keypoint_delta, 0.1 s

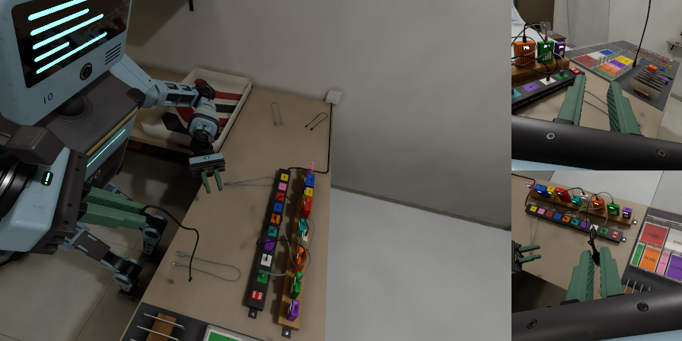R -141 296 175, 66 72 22, 31 1 -95, 9. L -76 595 463, 34 6 -94, -94 -1 -34, 26. Base. Camera 767, 7 73 68, 100 -9 0

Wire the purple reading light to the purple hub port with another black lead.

R504505512503500492497500509 L496503497500503499510504505 B500500500
